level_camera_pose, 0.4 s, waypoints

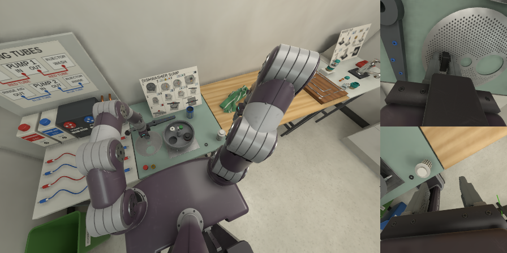R 289 605 398, 0 100 -1, 100 0 3, 63. L -311 825 403, 0 100 0, 34 0 -94, 21. Base. Camera 1693, 0 86 50, 100 0 0
R572651349500600499600500503063 L422706351500600500534500406021 B500500500

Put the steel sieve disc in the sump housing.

L422705351500600501534500406000
